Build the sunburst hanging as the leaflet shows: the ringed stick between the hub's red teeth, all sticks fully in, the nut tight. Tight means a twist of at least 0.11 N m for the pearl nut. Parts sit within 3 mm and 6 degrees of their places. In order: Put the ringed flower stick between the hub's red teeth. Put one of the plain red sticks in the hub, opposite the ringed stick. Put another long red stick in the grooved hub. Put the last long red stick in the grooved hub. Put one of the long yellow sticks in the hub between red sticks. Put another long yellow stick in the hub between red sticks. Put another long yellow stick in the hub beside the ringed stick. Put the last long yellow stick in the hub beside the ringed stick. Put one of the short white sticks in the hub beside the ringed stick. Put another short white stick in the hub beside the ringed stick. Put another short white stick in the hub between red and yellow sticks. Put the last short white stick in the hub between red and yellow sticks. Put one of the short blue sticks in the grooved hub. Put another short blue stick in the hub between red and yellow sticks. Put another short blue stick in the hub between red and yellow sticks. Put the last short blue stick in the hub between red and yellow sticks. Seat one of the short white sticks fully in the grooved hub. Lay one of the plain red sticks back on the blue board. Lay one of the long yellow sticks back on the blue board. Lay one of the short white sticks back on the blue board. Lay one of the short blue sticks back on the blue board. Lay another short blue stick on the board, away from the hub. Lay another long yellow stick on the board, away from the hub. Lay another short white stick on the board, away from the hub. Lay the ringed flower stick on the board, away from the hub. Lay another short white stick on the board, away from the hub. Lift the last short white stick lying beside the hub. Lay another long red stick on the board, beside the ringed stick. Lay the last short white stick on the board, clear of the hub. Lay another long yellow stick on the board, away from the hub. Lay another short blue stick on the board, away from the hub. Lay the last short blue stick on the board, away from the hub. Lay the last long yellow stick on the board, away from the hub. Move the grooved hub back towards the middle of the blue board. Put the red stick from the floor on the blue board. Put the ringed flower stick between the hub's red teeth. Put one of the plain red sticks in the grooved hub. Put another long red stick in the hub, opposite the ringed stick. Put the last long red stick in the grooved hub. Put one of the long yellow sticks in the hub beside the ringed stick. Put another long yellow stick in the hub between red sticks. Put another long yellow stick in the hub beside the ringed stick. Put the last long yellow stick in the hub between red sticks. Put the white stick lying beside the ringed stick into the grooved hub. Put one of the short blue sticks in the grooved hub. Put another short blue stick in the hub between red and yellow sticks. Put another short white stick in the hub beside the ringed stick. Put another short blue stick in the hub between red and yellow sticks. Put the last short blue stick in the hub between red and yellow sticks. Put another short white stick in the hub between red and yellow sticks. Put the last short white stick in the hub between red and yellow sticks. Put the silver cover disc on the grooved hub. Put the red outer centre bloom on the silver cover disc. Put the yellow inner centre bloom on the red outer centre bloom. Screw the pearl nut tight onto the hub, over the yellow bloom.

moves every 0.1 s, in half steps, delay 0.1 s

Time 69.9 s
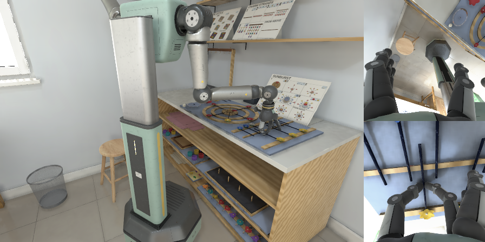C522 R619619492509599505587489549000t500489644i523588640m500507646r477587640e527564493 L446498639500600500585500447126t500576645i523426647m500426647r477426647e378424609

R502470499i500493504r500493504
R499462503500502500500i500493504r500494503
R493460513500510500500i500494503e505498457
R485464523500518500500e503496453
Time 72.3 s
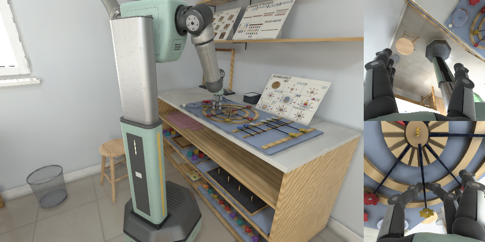C522 R566613591497599489475488404000t500489645i523578645m500507646r477577645e544556519 L446499639500600500585500447126t500576645i523426647m500426647r477426647e378424609

R497506504501506502500
hold
hold
hold
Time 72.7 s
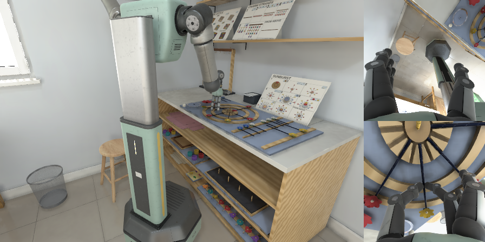C522 R565614592496599489473488404000t500489645i523578645m500507646r477577645e543556520 L446498639500600500585500447126t500576645i523426647m500426647r477426647e378424609

R498508496502498499500
R497518495
R497518495500498500500
R500516496
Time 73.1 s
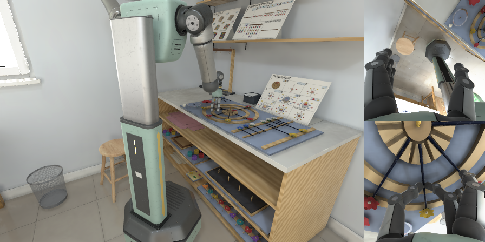C522 R565617592496599489474489404000t500489645i523578645m500507646r477577645e540556520 L446498639500600500585500447126t500576645i523426647m500426647r477426647e378424609

R501512497
R501506497t500507497m500492497
R505502497
R507500496
